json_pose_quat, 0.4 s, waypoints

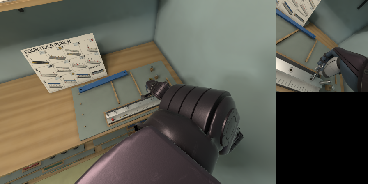R 283 -361 138, 2 -1 -100, 81 -59 2, 6, tips 12 30 104, 19 48 104, 5 49 104, -8 35 47, -18 35 43. Base. Head -48 60. Camera 93 -53 762, 33 -37 -87, -75 -67 0
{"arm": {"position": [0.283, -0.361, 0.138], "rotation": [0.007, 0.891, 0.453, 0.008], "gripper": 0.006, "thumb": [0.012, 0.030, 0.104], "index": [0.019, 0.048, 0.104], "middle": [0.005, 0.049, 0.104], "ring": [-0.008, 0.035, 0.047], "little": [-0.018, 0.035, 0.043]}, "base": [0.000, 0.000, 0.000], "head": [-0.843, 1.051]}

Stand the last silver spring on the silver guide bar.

{"arm": {"position": [0.294, -0.297, 0.109], "rotation": [0.006, 0.883, 0.469, 0.016], "gripper": 0.000, "thumb": [0.012, 0.039, 0.101], "index": [0.018, 0.044, 0.103], "middle": [0.005, 0.044, 0.102], "ring": [-0.008, 0.035, 0.048]}, "head": [-0.841, 1.050]}
